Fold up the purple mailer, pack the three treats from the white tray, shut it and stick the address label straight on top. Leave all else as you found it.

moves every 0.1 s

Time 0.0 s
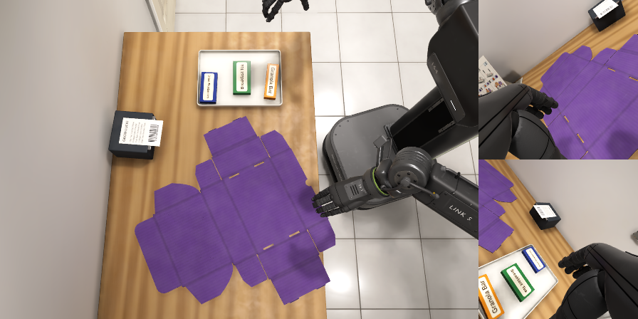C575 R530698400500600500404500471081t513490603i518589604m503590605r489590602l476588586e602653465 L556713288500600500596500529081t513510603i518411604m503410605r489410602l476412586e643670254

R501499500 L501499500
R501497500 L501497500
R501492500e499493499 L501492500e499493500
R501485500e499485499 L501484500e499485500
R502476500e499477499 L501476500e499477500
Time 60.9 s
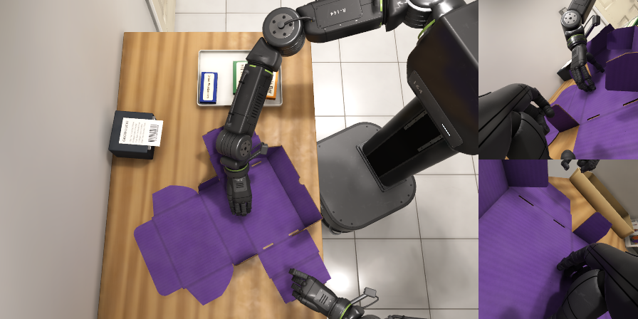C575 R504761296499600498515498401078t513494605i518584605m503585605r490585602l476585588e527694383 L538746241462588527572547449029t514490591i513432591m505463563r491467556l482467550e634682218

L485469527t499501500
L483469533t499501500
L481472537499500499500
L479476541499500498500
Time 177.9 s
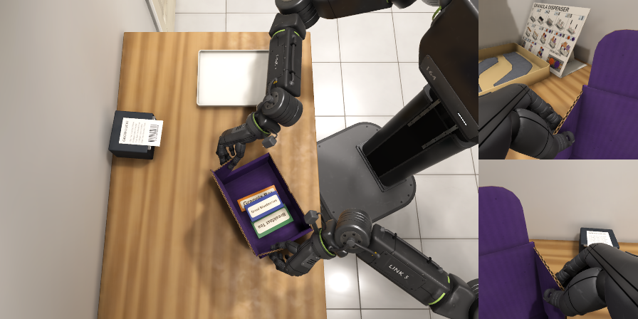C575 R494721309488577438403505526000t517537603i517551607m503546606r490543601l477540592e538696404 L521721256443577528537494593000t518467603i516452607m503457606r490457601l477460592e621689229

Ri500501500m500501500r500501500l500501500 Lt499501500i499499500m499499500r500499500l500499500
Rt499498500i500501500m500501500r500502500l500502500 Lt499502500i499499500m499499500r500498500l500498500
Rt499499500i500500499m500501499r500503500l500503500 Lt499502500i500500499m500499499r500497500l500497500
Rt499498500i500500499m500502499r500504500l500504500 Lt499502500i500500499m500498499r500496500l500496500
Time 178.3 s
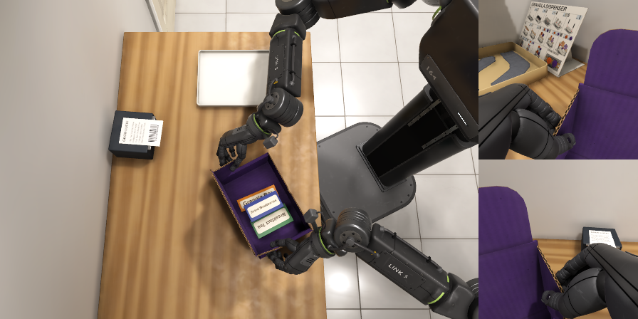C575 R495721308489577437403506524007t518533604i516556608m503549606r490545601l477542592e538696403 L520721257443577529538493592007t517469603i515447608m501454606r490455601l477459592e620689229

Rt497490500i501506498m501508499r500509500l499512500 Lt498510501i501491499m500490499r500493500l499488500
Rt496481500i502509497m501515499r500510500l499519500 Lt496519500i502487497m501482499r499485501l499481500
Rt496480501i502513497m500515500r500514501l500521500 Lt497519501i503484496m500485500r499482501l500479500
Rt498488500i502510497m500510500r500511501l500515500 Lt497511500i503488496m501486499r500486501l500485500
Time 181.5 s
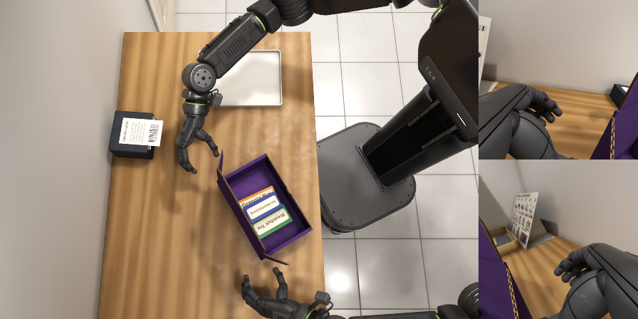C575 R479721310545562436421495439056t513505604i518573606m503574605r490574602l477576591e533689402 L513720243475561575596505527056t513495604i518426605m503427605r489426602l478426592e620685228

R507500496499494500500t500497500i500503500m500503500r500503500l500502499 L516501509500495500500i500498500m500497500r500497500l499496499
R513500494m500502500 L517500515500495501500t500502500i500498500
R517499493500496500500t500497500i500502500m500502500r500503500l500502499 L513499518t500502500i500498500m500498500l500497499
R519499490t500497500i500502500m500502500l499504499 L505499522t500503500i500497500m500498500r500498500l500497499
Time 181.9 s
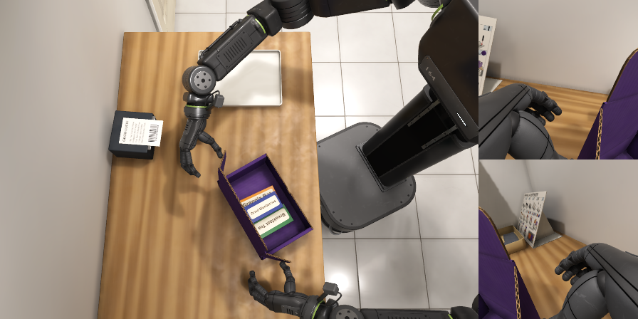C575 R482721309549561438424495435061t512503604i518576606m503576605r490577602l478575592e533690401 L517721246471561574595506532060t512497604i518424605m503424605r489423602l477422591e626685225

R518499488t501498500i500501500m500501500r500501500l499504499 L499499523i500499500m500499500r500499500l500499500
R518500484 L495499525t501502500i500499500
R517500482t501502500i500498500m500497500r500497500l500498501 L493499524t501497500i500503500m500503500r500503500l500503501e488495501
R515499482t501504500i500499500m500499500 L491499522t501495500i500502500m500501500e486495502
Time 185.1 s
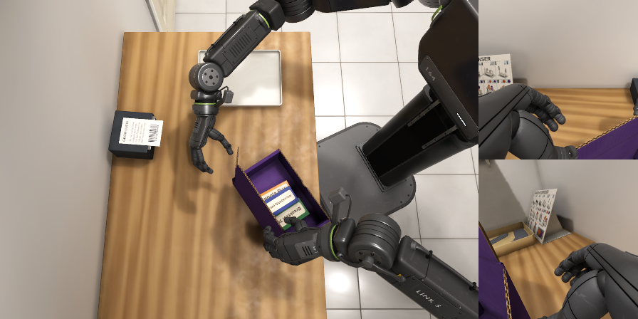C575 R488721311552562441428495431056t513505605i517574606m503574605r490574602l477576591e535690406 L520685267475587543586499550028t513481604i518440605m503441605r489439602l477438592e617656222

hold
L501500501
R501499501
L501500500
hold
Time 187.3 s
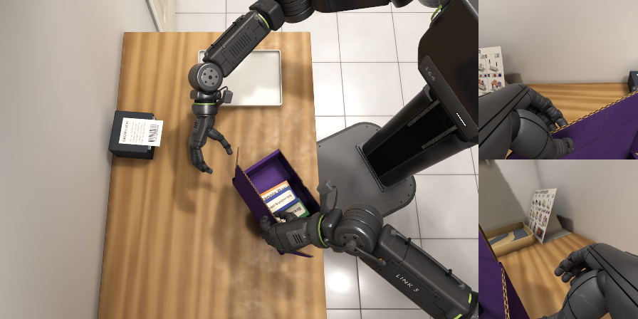C575 R488721311552561441428495431056t513505605i517574606m503574605r490574602l477576591e535690405 L518697273475587543586500550009t513471604i518448605m503450605r489450602l477448592e613662224

Lt500496500i500504500m500505500r500505500l500505500
Lt500496500i500504500m500505500r500505500l500505500
Lt500496500i500504500m500505500r500505500l500505500
Lt500496500i500504500m500505500r500504500l500504500
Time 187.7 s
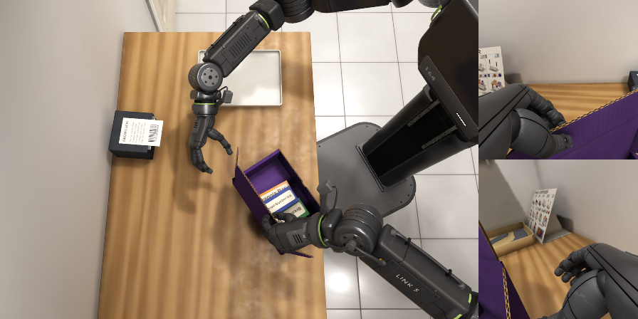C575 R488721311552561441428495431056t513505605i517574606m503574605r490574602l477576591e535690405 L518697273475587543586501550001t513468605i518453605m503455606r489456603l477454592e613662224

Lt499500500i500504501m500500499
Li500505500m500499499r500501499
Lt500490497i500503499m501504499r501502499l500504500
Lt502476490i499509495m501508497r501503499
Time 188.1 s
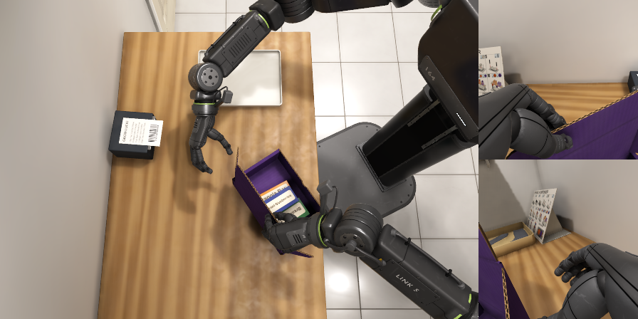C575 R488721311552561441428495431056t513505605i517574606m503574605r490574602l477576591e535690405 L518697273475587543586501550000t513469605i518456606m503455605r489457602l477457592e613662224

Lt505465481i499515491m501511495r501504498
Lt505464478i499517490m501511493r501505498l501503499
Lm501512494
R501499501 Li501518491
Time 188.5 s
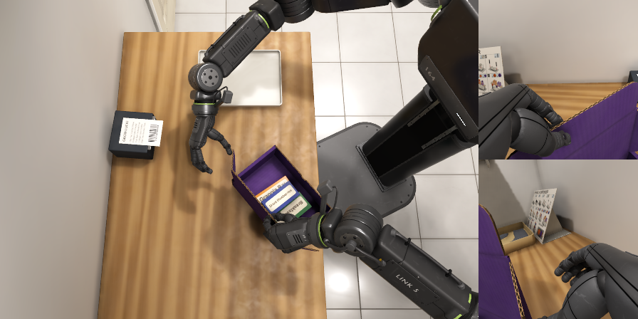C575 R488721311552562441428495431056t513505605i517574606m503574605r490574602l477576591e535690405 L518697273475587543587501550000t513465604i516455605m501457605r490458602l477460592e613662224

Lt505467480
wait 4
L502498500m503512493l499500500
hold
hold
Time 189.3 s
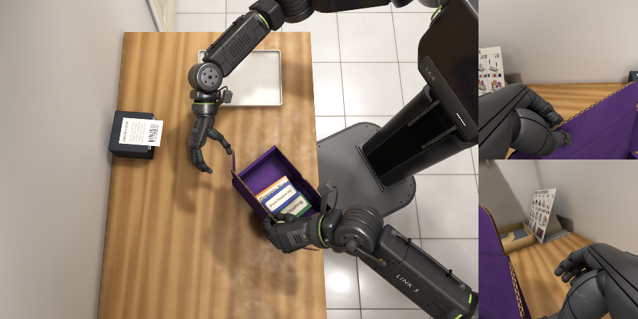C575 R487721311552561441428495431056t513505605i517574606m503574605r490574602l477576591e535690405 L518697273475587543587501550000t514465604i516455605m504457606r490459602l477460591e613662224

hold
R506498498t500499500i500501500m500501500r500501500 L500499499
R511498496t500497500i500503500m500503500r500503500l500502499 L498499498
R516498494500499500500 L496499497
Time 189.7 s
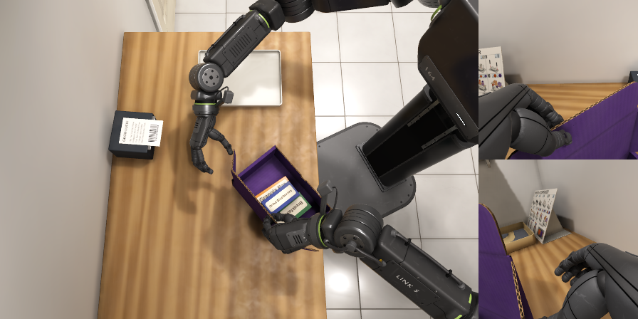C575 R488721311552562441428495431057t513505605i517574606m503574605r490574602l477576591e535690406 L518697273475587542587501550000t514465604i517455605m505457606r490459602l476460592e613662224

R519498494t500496500i500503500m500503500r500503500l500503499 L496499497
R521498492t500495500i500502500m500502500r500503500
R521498489t501497500i500501500m500501500r500501500 Lt503467480i500518491m500513492r500502499l501501500
R520499486t501498499
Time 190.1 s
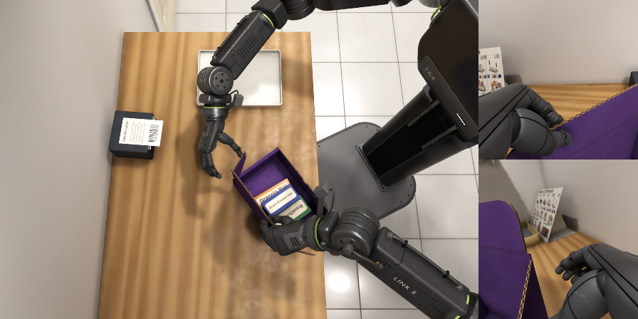C575 R494721308553562442429495430065t512501605i517577606m503577605r490578602l477579590e535691408 L516697272475587543587501550000t514465604i517455605m504457606r490458602l476460592e613662224

R518499484
R513499488
hold
Rt502501500
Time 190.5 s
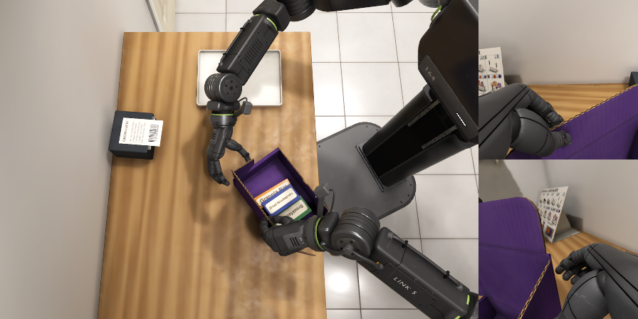C575 R499720304553562442429495430066t511499604i517577606m503577605r490578602l477579590e535691407 L516697272475587543587501550000t513465604i516455605m502457605r490458602l476460592e613662224

hold
Rt503502501
hold
R502499495500499500500t502503501r500497500l500497501
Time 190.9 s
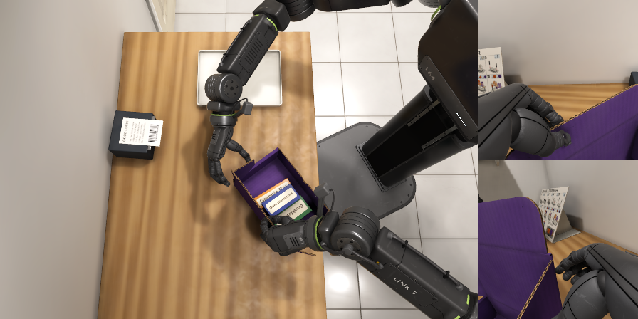C575 R499720304553561442429495430065t512500604i517577606m503577605r490578602l477579590e535691407 L516697272475587543587501550000t513465604i516455605m502457605r490458602l476460592e613662224

R504499486500496500500t501511500i500497500m500498499
R504499479500495500500t501520499i500492500m500495499r500495500l500496501
R502500477t502530496i500486500m500492499e495499475 Lt503467480i500517491m503514491l502501499
R501500482t504534493i500482499m500489500r500497500l500498500
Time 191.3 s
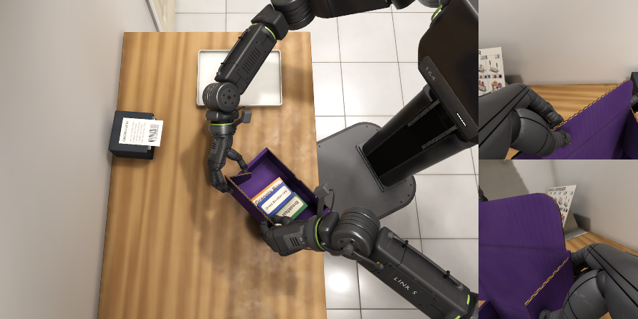C575 R500721298556561444432495427038t512520603i517568606m503571604r490573602l477574591e534691401 L516697271475587542586501550000t513465604i517454605m502458605r490459601l478461591e613662224

Rt502492501i500501500m500498501
R501499496t501480502i500506500 L501499502m502513492r499500500l499499500
Rt500473502i500510499
R502500500t500498500i500490500m500493500r500495500l500493500
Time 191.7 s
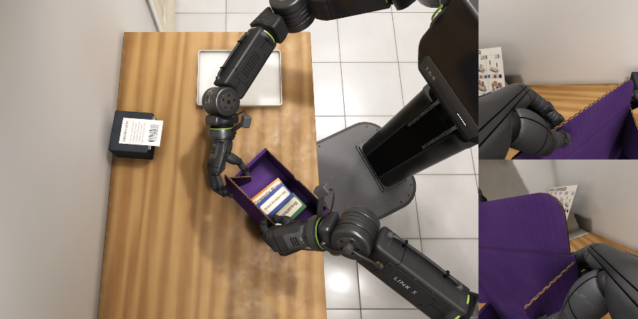C575 R499720296556561444432495427051t512507605i517571606m503570605r490572602l477574591e534691399 L516697272475587542586501550000t513465604i517454605m503457605r489459602l477461591e612662224

Rt501500500i500489500m500488500r500489500l500488500
Rt501501500i500488500m500488500r500488500l500487500
Ri500498500m500494500r500489500l500494500 Li499517492r502504498
Rt500502500i500498500m500500499r500494500l500494500
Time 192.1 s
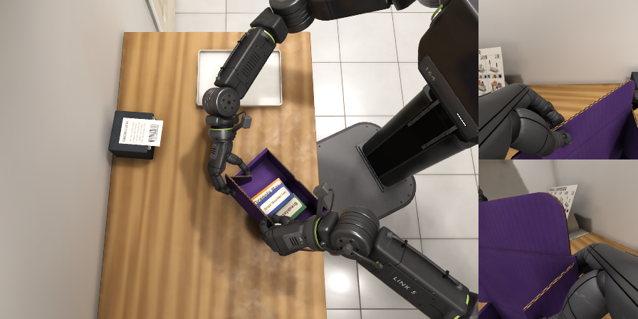C575 R500721296556561444432495427043t512504604i517561606m503559606r490559602l477561591e534691399 L516697272475587543586501550000t513465604i517454605m503457605r490459601l477460591e612662224

Rt501517499i500494499m500499499r500495500
Rt502529496i500487497m500495498
Rt503535492i500483495m501491498r500495498 Lr500502499
Rt502525493i500483494m501493498r500495498
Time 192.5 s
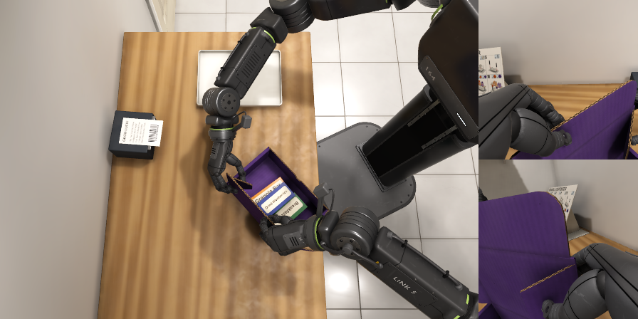C575 R500721296556561444432495427012t514529602i518553604m504554604r490554601l477557591e534691399 L516697272475587543587501550000t514465604i517455605m503457605r490459601l477460591e612662224

R502500501t502519493i499478492m500489497r500496499l500495500 L501499500
R502500501t500508498i499481494m500491499r500499500l500490500
R502500501t499499501i499489498m500495500l500490500
R502500501t498494502i499496500m500500502r500501501 Lt502468481i499516492m502514491r501504498
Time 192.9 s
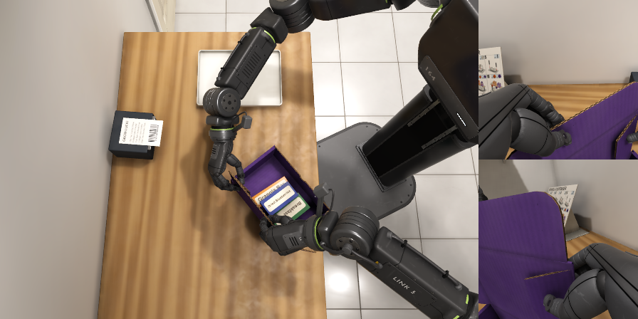C575 R500721296556561444432495427004t514530602i518546604m504546603r490552601l477548592e534691399 L516697272475587543587501550000t514465604i517455605m503457605r490459602l477460591e612662224

R503500500t497494502i498499500m500503502r500501501
Rt498498501i500496500m500499501r500501501l500498500
R503501500t498498501i500496500m500498501l500496500
hold
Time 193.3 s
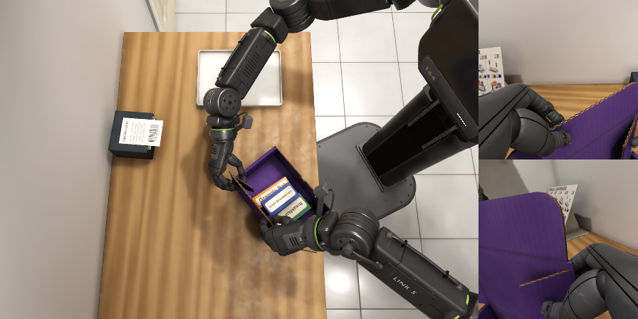C575 R500721296556561444432495427011t512523604i518548606m504546605r490553602l477544592e534691399 L516697272475587543587501550000t513465604i518455605m502457605r490459602l477460591e612662224

Rt500505499i499492498m500497500r500499500
Rt501513496i499489496m500496498r500498499
Rt502522492i499485493m500494497r500497499
Rt502524491i499485493m500494497r500497499
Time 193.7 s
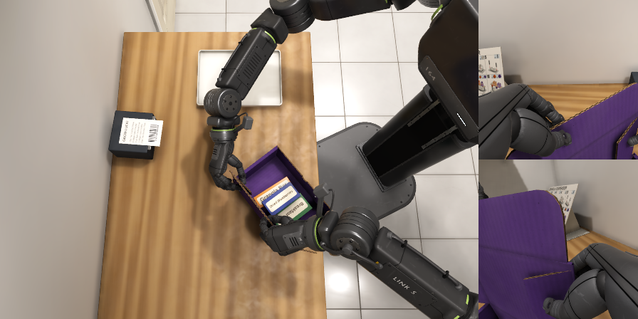C575 R500721296556561444432495427003t513528603i518544605m503543604r490551601l477543591e534691399 L516697272475587543587501550000t513465604i518455605m502457605r490459602l477460591e612662224

Rt502522490i499484492m500495497
R502499500t502523489r500498500 Li499515493m502515490r500503498
Rt502525489i498480491m501492497l499498500
Rt501517494i499483494m501493498l500497500
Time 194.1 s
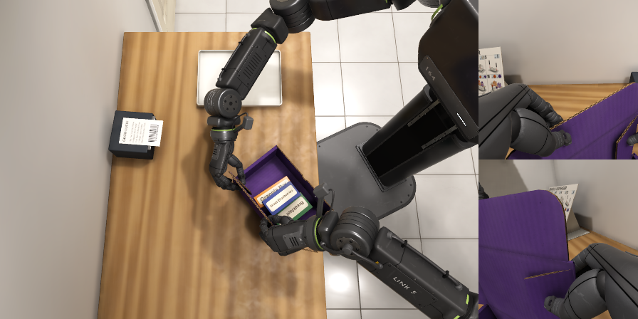C575 R500721296556561444432495427002t513530603i517545606m503543604r490549601l477542592e534691399 L516697272475587543587501550000t513465604i516455605m504457605r490459601l477460591e612662224

R502499500t501515495i499484494 Lt501468481i500516492
Rt501519493i498482492r500499500
Rt501524489i497482491m501493496
Rt502528487i497482490r500498500 Li498513494
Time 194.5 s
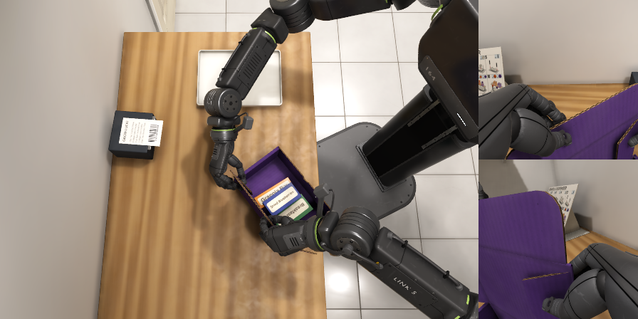C575 R500721296556561444432495427002t513527604i518543606m504541604r490548601l477540591e534691399 L516697272475587543587500550000t514465604i520455605m504457605r490459601l477460591e613662224

Lt500474487i498510496m501511493r500502499
Rr500498500 Lt500491497i499503499m500504498r500501500
Rr500498499 Lt500501500i499500500m500499500r500499500l500499500
Rt500520492i499486493m499495497r500499500 Lt500501500i500499500r500499500
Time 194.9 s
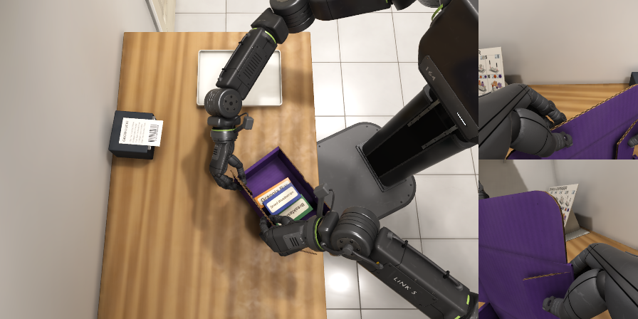C575 R501721296556561444432495427002t513528604i517543605m505541604r490545601l477540591e534691399 L516697272475587543587501550000t513468605i520454605m503456605r489458601l477460591e612662224

Rt500518493i499487494 Lt500501500i500498500m500498500r500498500l500497500
Lt500501500i500497500m500498500r500497500l500497500
Rt501521491i497485493r500499500 Lt500505499i500494500m501493500r500492500l499493500
Rt500525489i495484492m501495497 Lt500510499i499490500m501488500r500488500l499487501
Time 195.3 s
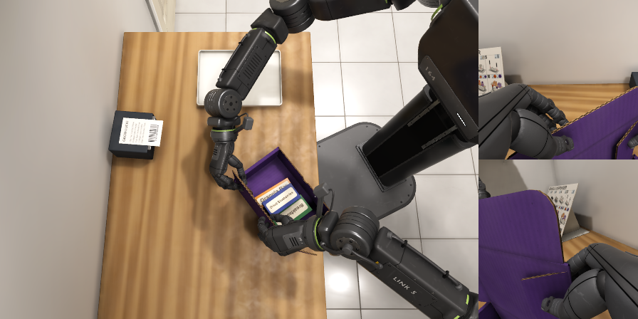C575 R501722295556561444432495427002t514527604i521543605m503540604r490545601l477540591e534691399 L516697272475587543586500550008t513472605i520450605m503452605r489453601l477455591e612662224

Rt500528487i494483491m501494497r500498499 Lt500511499i499492500r500489501l499487501
Ri496482491m501494496 Lt500507499i498496500m500494500r500492501l500491500
Rt500520492i498485493m500495497r500499500 Lt500502500l501494500
Rt500518493i498486494r500501501 Lt500499500i499500500
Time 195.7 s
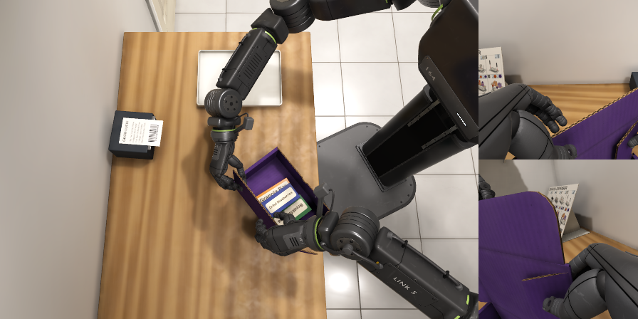C575 R501721295556561444432495427002t513528604i518543605m503541604r490544601l477540591e534691399 L516697272475587543586501550023t513480604i518444605m504444605r489443602l477443592e612662224

Rr500501501 L502498500
Rr500499500 L504490496
Rt500520492i497485493 L507482492t500502500i500497500m500496500r500497500l500497500
Rt501523490i497484492m501494496 L510476487501500500500t500508500i500491500m500491500r500491500l500491500
